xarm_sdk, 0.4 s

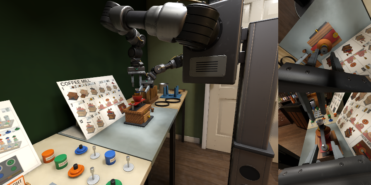R 506 -73 1046, -16 88 -46, 98 18 0, 42. L 488 20 1111, 0 0 -100, 70 72 0, 38. Base. Camera -33 698 1227, 58 -79 -19, -81 -59 -4
right.set_servo_cartesian([505.5, -73.3, 1046.4, 179.8, -62.9, 100.6])
right.set_gripper_position(322)
left.set_servo_cartesian([487.8, 20.0, 1111.0, 179.9, 0.1, 135.8])
left.set_gripper_position(295)
base.move(0.0, 0.0, 0.0)

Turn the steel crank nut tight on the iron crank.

right.set_servo_cartesian([505.6, -74.5, 1046.3, 179.8, -63.0, 100.6])
right.set_gripper_position(121)
left.set_servo_cartesian([487.6, 18.8, 1111.0, 179.9, 0.1, 135.8])
